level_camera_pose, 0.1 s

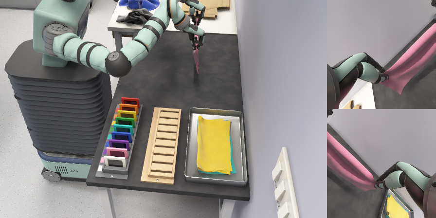R 128 773 1149, 5 100 -1, 100 -5 -8, 0, tips 12 33 106, 15 45 106, 6 38 53. L 146 773 1343, 5 100 -1, -99 5 9, 0, tips 13 -31 105, 15 -43 105, 6 -37 53. Base. Camera 973, 0 70 72, 100 0 0
R532693537505600499600495492000t500500500i500500500m500500500 L537693586505600499401505509000t500500500i500500500m500500500 B500500500

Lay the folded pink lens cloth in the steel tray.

R532693538t502515494i501489495 L537693586505600499401505509001t501488496i501510496m500501501 B501485500
